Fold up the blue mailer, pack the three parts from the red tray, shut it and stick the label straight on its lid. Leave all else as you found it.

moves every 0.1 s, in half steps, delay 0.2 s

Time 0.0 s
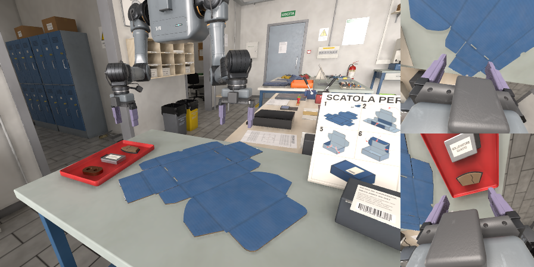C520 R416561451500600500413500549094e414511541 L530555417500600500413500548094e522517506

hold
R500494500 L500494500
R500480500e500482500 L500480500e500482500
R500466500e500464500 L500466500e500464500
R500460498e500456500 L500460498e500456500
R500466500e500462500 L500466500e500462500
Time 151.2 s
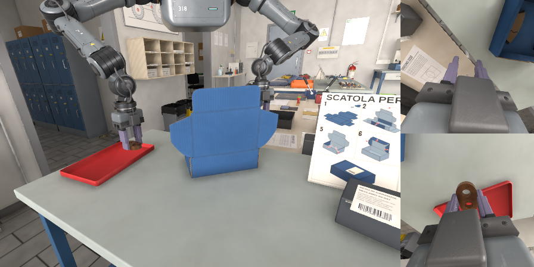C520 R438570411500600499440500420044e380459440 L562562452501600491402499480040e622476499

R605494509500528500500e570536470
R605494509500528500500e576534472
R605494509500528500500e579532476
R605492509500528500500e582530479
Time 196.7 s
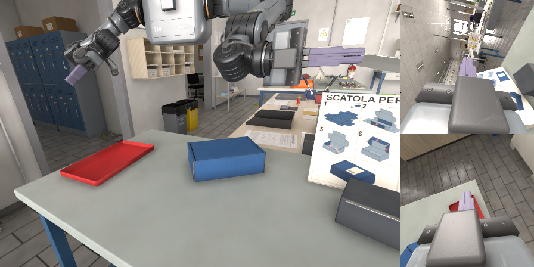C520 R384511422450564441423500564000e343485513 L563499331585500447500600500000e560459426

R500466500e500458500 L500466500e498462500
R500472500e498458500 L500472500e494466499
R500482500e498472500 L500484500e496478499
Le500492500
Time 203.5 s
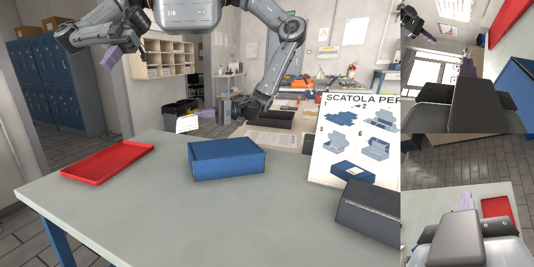C520 R436500392471564429407500538000e369472467 L496545421402500478500600500000e594477463

B504515542
B503510529
B502505514
hold
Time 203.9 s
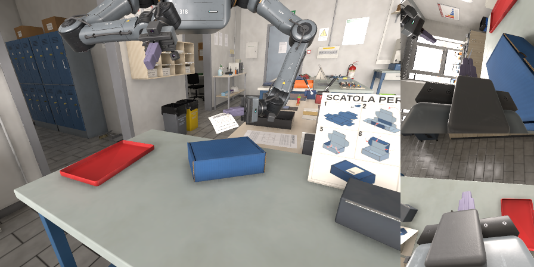C520 R467501384483564425402500522000e389472446 L522545423407500462500600501000e611477480

hold
hold
hold
R511534506515494499510 L497504497506500501500
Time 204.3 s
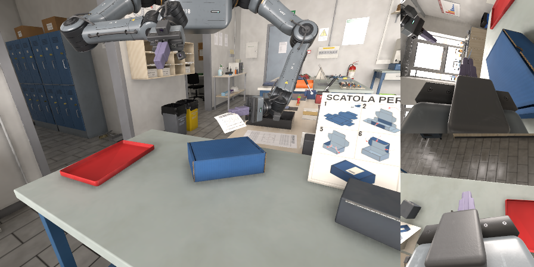C520 R471500383485564425402500519000e392472443 L525545423408500460500600501000e613477483

R522566511529490500511 L493510494512500503500
R527580518533488501500 L493512496514498503500
R525578516531486499517 L493510494516498503500
R521578515531488499500 L491510494516500503500
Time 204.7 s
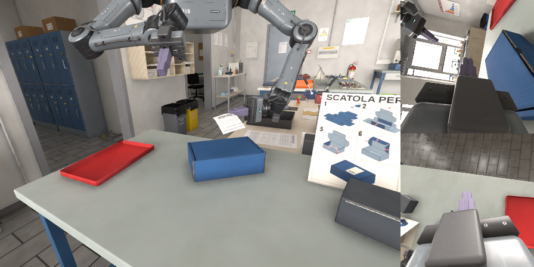C520 R474508384488572432401498515000e396482450 L524546422408501460499600505000e612478483

R521578515533488501506 L491512494514500501500
R523576515533488501500 L491512494514498501500
R523576517531488499506 L492510492514498503500
R523576517531488499500 L493512496514500503500
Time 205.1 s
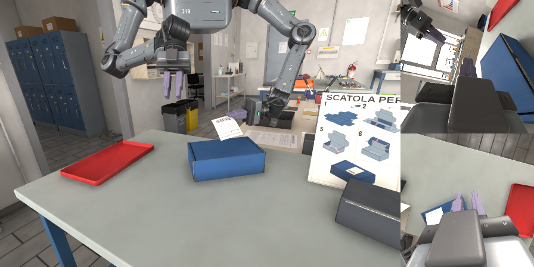C520 R479525388494587451400496505023e413500466 L523548421408504460497599516000e611479482

R523576517533488501505 L491510494514500503500
R523572515533486501500 L492510492514498503500
R521572517533486499506 L491510494514498501500
R520572519531488499500 L493512496514500501500
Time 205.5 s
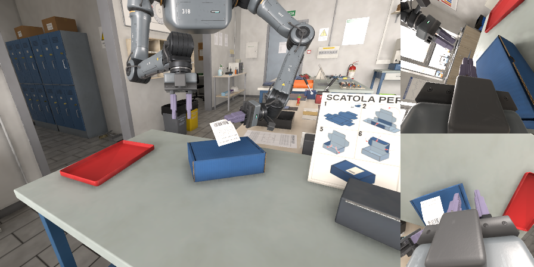C520 R484542391498596473400497494034e432507476 L521551420409506460494596527000e609480482

R525568516529490500500 L493512494514500503500
R529544508518494500500 L495514495
R532518503 L498516498
R533508501 L500518502
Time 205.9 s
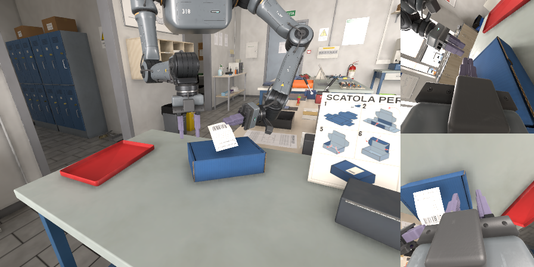C520 R489558395500600497401500484040e447508476 L519553419409508460492593537000e607481482

R533508501 L500518502
R535508500 L500518500
R533506499 L500516500
R518504500 L500510500
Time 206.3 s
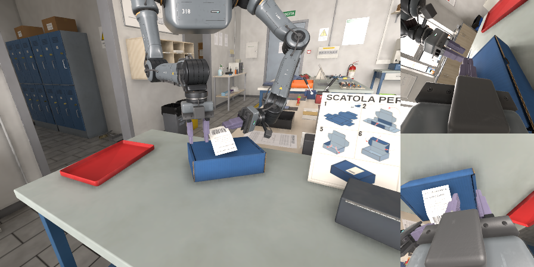C520 R496561396500600500401500483040e452506474 L519557419409508460492592537000e604484483

R506502499
hold
hold
hold
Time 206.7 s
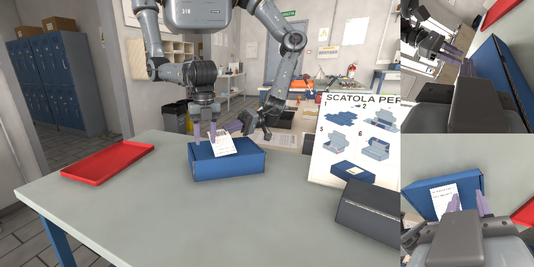C520 R501563396500600500401500484040e454506473 L519559419409508460492592537000e603486483

hold
R498500502
hold
hold
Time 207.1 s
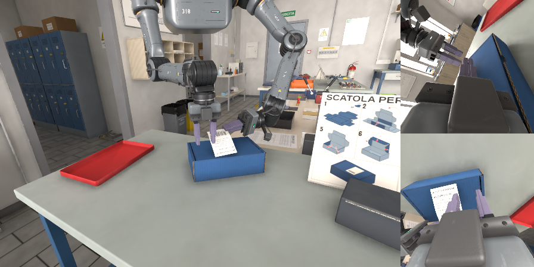C520 R501562396500600500401500484040e454506473 L519559419409509460492592537000e603486483

hold
R532508505 L500500500502502500500
R564516508
R578516509 L503502503500504500500
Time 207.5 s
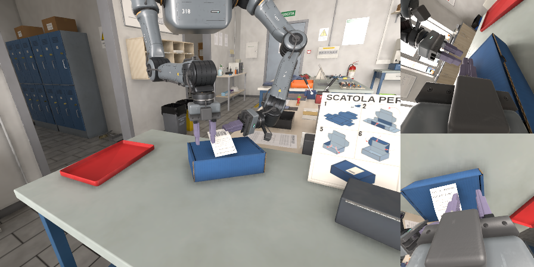C520 R501563396500600500401500484040e454506473 L519559419409509460492592537000e603486483

R568520509
R539534507 L498500502500502500500
R514546503 L498500502
R500538500
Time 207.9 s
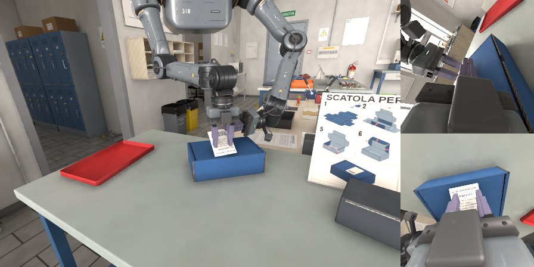C520 R517567398500600500401500483040e462503470 L519560419408509462493592538000e602486483

R500522500
R498518502
R498522502 L500494502498500502513
R498522502
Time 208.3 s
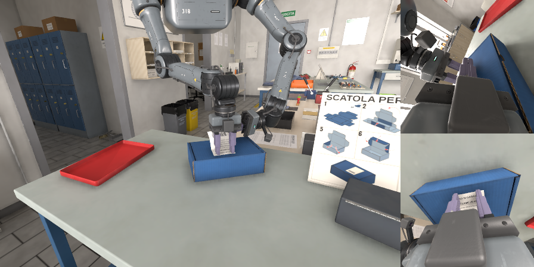C520 R517573398500600500401501484040e465502469 L519560419408510462494592539000e602486483

L500492502498502502500
R498518502498500502500 L501490504
R498516502
hold
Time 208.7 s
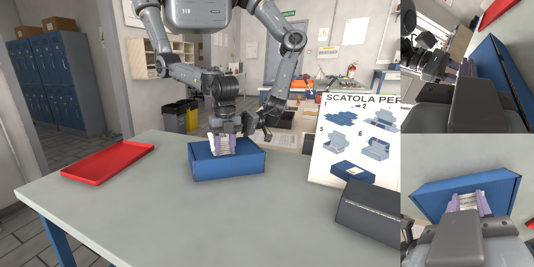C520 R517574398501600501401501483040e465502469 L519560419408510462494592539010e602486482

L500498502
L497492516
L496486536
L502476554e537476508
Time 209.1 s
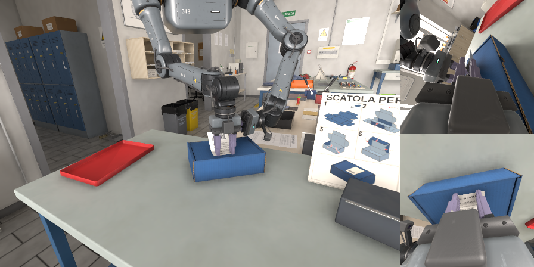C520 R517574398500600500401500483040e465502469 L519559420408509462494592538013e603485483

L511470562e546470512
R497508503 L523468554e549468517
R497502505 L534468540e546468516
R496496507 L538468533
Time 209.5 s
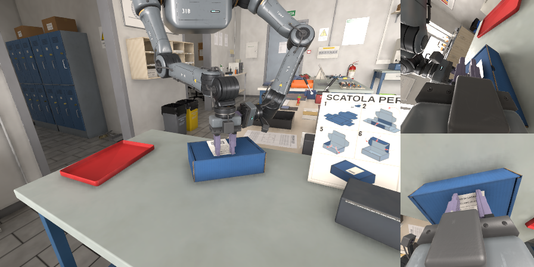C520 R517574398500600500401500483040e465502469 L520554431408509462494592538013e611480485

R498492510 L534472530
R497490516 L520482519
R495496523 L507494506
R493512521
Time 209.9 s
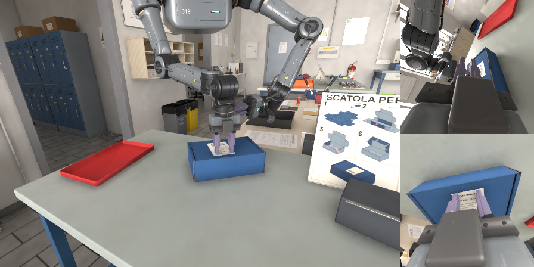C520 R517573400500600500401500483040e464503470 L528547438408509462494592538013e620473489

R497524512
R502518502
R502512502
R501502504
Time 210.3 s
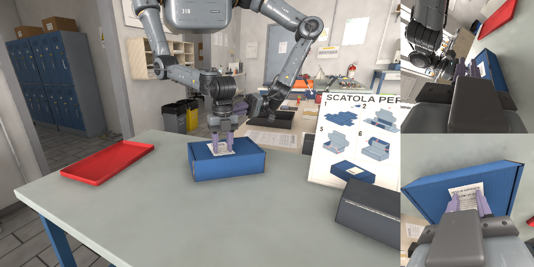C520 R516574403500600500401500484040e462504473 L527547438408509462494592538013e621472489

R500490510
R497488524
R493496533
R496512528
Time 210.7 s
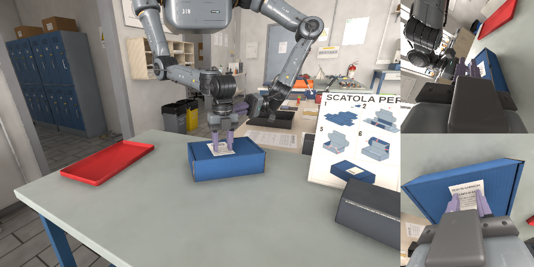C520 R516573405500600500401500483040e461505474 L528547438408509462494592538013e621473489

R499524514
R500518502
R500510502
R499500504
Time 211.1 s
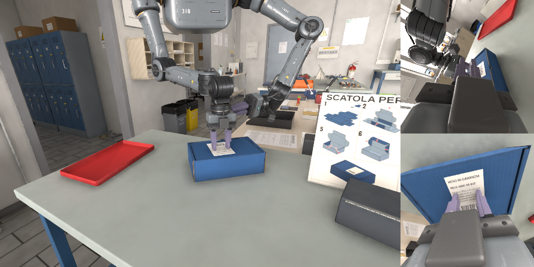C520 R515574409500600500401500483040e459506478 L528547438408509462494592538013e621472489

R498488510
R495486523
R493496531
R496512526
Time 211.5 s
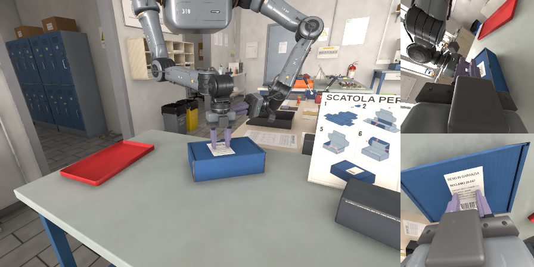C520 R515573411500600500401500483040e458506478 L528547438408509462494592538013e621473489

R499522514
R499518504
R500510502
R499498504
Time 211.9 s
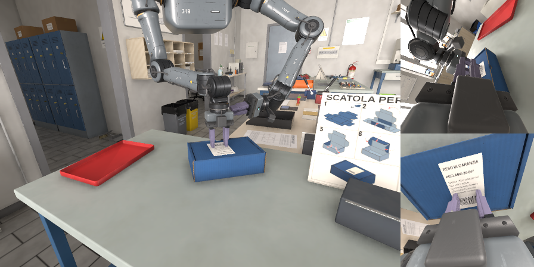C520 R514575415500600500401500483040e455507482 L528547438408509462494592538013e621472489

R498486510
R497486522
R493496531
R496512526
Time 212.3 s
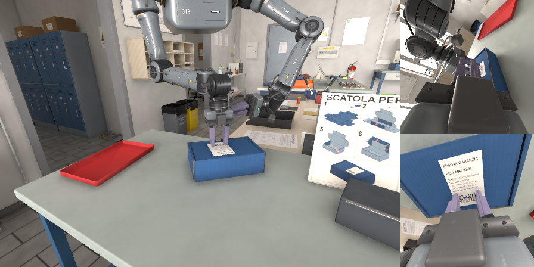C520 R514573417500600500401500483040e454508483 L528547438408509462494592538013e621473489

R497524512
R500518502
R500508502
R499496504
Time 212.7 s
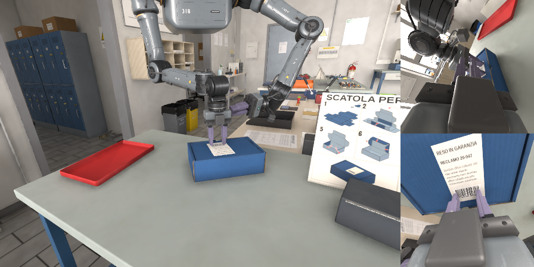C520 R513575421500600500401500483040e452508486 L528547438408509462494592538013e621472489

R499486506
R499484504
hold
hold
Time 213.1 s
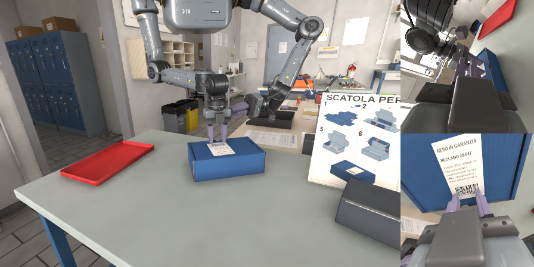C520 R513573422500600500401500483040e451509486 L528547439408509462494592538013e621473489

hold
R498468510
R491438521500500500510 L500498502500500500519
R468442532 L498490508e509498514
R446458541500500500520 L497482512500500500538e517492518
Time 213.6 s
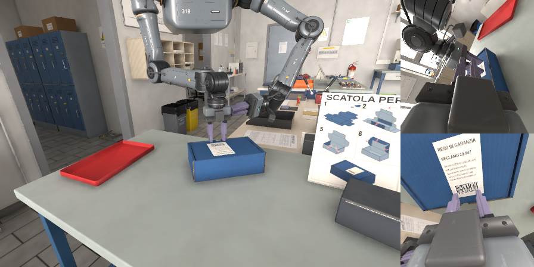C520 R513570423500600500401500483040e449509486 L528547438408509462494592538013e621472489

R434464547 L497478516
R432464547502500500519 L497478516500500500540
R433462545 L499478514500500500533
R438466542 L499480514
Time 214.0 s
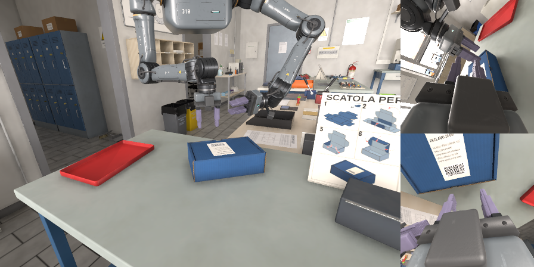C520 R503559431500600499401500483060e436510491 L527544441408509462494592538037e624471492

R461480526 L498486508
hold
hold
R500500498
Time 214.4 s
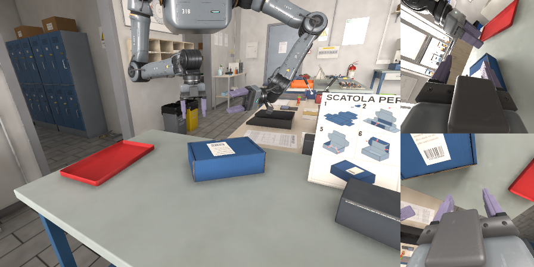C520 R490552440500600500401501483070e424508498 L527540444408509462494592538070e627468493

hold
hold
L498500500
L498500502
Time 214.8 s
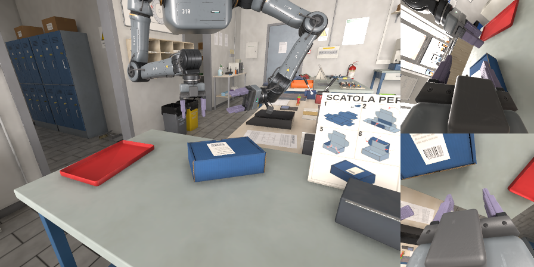C520 R490552440500600500401500483070e424508498 L527540443408509462494592538070e627468493

hold
hold
hold
hold
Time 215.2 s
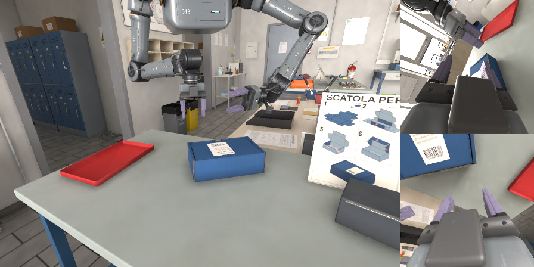C520 R490552440500600500401500483070e424508498 L527540444408509462494592538070e627468493

hold
hold
hold
hold
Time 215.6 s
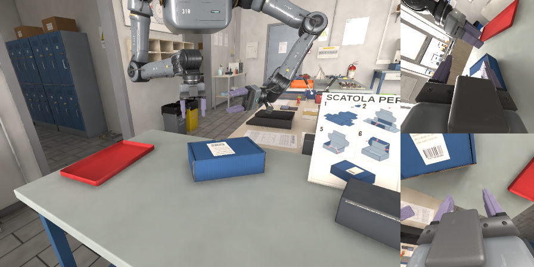C520 R490552440500600500401500483070e424508498 L527540444408509462494592538070e627468493

hold
hold
hold
hold
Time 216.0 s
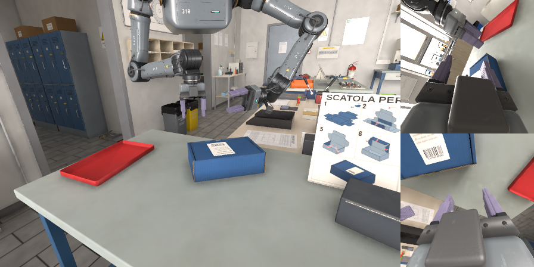C520 R490552440500600500401500483070e424508498 L527540444408509462494592538070e627468493

done
